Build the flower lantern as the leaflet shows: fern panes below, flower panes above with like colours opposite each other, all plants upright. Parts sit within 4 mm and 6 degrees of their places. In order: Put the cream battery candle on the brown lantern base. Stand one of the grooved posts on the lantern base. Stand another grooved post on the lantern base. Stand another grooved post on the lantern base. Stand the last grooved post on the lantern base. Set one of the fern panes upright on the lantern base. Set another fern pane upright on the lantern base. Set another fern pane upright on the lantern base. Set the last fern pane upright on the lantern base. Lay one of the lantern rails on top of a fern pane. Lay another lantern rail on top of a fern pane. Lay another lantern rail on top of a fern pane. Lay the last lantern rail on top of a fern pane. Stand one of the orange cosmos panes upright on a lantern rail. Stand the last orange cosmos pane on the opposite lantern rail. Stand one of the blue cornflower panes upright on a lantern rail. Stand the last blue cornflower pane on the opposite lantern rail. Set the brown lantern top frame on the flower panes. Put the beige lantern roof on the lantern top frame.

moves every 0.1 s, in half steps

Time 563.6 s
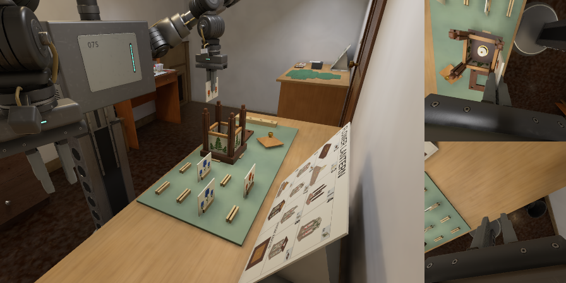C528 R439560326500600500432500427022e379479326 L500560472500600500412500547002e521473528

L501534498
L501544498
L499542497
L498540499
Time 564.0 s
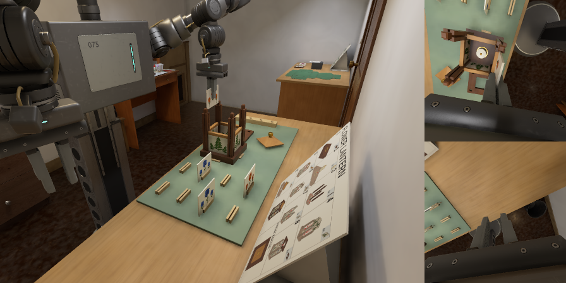C528 R439560326500600500432500427022e379479326 L500568472500600500411500546002e524478525

L499544502e513526485
L499562502e519538479
L499578502e522554474
L500580500e524560475
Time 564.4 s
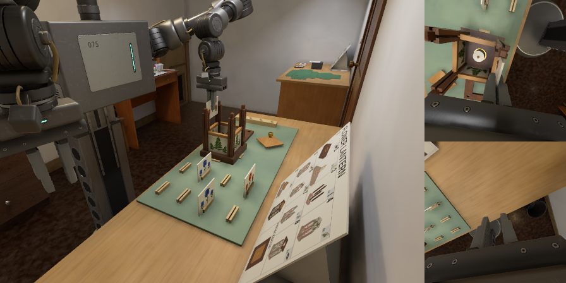C528 R439560326500600500432500427022e379479326 L500581472500600500411500547002e528486521

L500568500e519554479
L500544500e512534486
L499522502
hold
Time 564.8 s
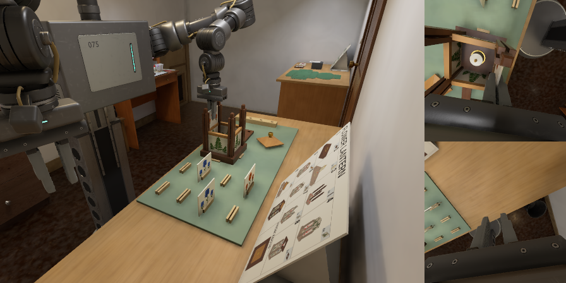C528 R439560326500600500432500427022e379479326 L500589472500600500411500547002e530493518

hold
hold
hold
hold
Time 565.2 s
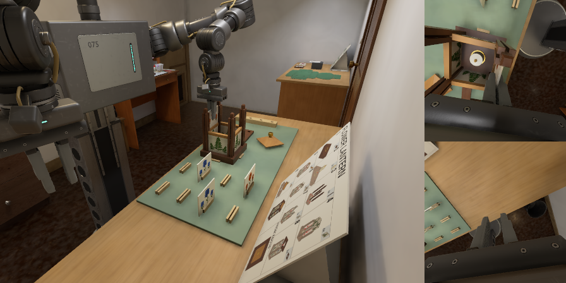C528 R439560326500600500432500427022e379479326 L500589472500600500411500547002e530493518

L500500500500500500520
hold
hold
hold
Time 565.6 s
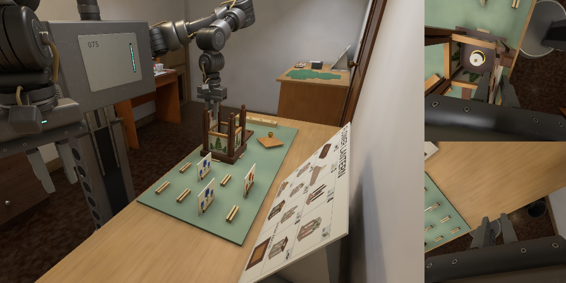C528 R439560326500600500432500427022e379479326 L500589472500600500411500547022e530493518

hold
hold
L498484499
L500456500
L501426496
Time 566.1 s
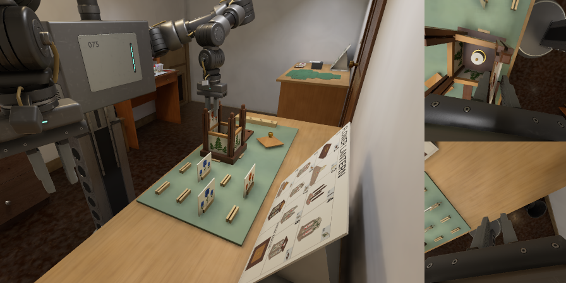C528 R439560326500600500432500427022e379479326 L500584472500600500411500547022e530491518

L506406487
L516410465
L531436432e479454467
L542468405
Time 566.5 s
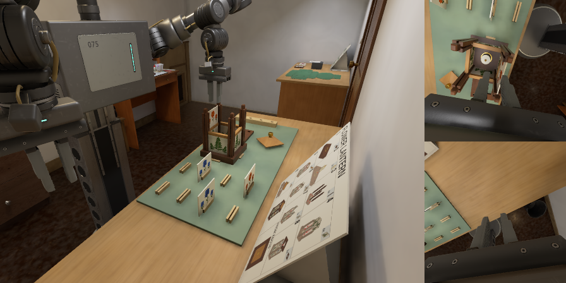C528 R439560327500600500432500427022e379479326 L504569463500600500411500547022e525480519

L549492391
L550506389
L548518393
L549526395
